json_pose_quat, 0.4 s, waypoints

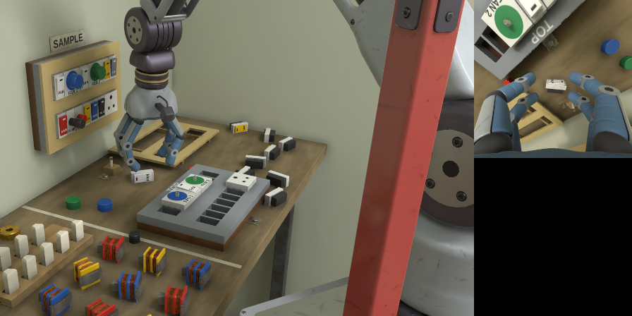R 876 154 841, 8 1 -100, -5 100 1, 52, tips 18 -34 147, 18 33 147, -18 33 147, -18 -33 147. Base. Camera -35 469 1265, 80 -45 -40, -47 -88 5
{"arm": {"position": [0.876, 0.154, 0.841], "rotation": [0.040, -0.023, 0.999, 0.006], "gripper": 0.052, "thumb": [0.018, -0.034, 0.147], "index": [0.018, 0.033, 0.147], "middle": [-0.018, 0.033, 0.147], "ring": [-0.018, -0.033, 0.147]}, "base": [0.000, 0.000, 0.000]}

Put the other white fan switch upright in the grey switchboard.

{"arm": {"position": [0.878, 0.163, 0.814], "rotation": [0.046, 0.043, 0.998, -0.002], "thumb": [0.018, -0.034, 0.146], "index": [0.018, 0.035, 0.147], "middle": [-0.018, 0.034, 0.147], "ring": [-0.018, -0.034, 0.146]}}
